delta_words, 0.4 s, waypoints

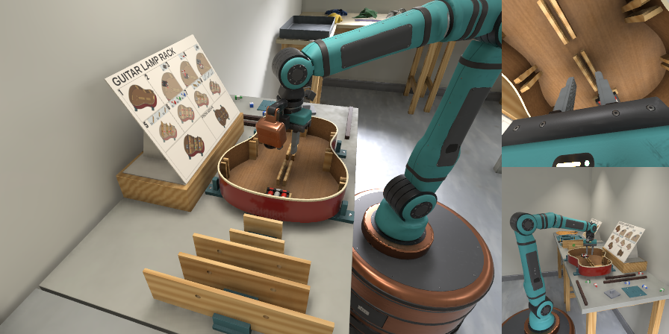R 94 456 705, 0 100 -1, 83 0 -56, 34. Camera 549, -1 60 80, 100 2 0

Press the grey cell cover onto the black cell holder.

R right 49 up 6 away 170 cw 22
